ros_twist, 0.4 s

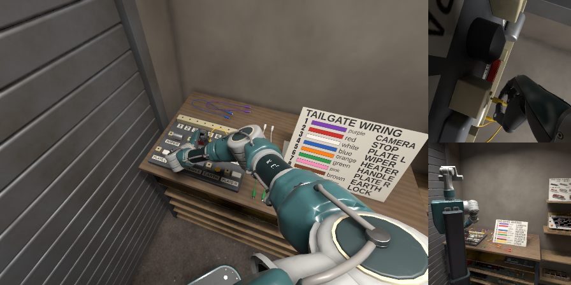R 610 -250 921, -8 -93 -37, 99 -10 3, 0, tips 17 35 106, 18 57 108, 7 45 63, -10 43 56, -22 42 51. Base. Head -25 52. Camera 121 -34 1595, 56 -26 -79, -42 -91 0

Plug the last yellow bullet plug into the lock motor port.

twist: {linear: {x: -0.001, y: 0.002, z: -0.005}, angular: {x: 0.02, y: -0.02, z: 0.00}}
gripper: {position: 0.000}
thumb: {thumb_x: 0.000, thumb_y: 0.000, thumb_z: 0.000}
index: {index_x: 0.000, index_y: 0.000, index_z: 0.000}
middle: {middle_x: 0.000, middle_y: 0.000, middle_z: 0.000}
ring: {ring_x: 0.000, ring_y: 0.000, ring_z: 0.000}
little: {little_x: 0.000, little_y: 0.000, little_z: 0.000}
cmd_vel: {linear: {x: 0.000, y: 0.000}, angular: {z: 0.000}}
head: {pan: 0.00, tilt: 0.00}
